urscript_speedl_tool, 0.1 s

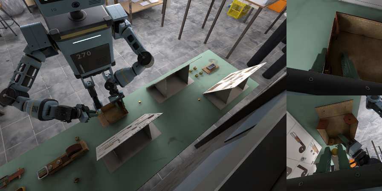R -285 835 405, 54 76 36, -60 5 80, 17. L -142 976 532, 34 84 -42, -81 3 -58, 35. Base. Camera 1795, 3 83 55, 100 -3 0

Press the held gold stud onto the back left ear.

speedl(in_tool([-0.027, 0.016, 0.194, -0.03, 0.02, 0.11]), a=5) # right
rq_move(255) # right
speedl(in_tool([-0.014, -0.018, 0.007, 0.00, 0.33, 0.03]), a=5) # left
rq_move(204) # left
set_base([0.000, 0.000, 0.00])
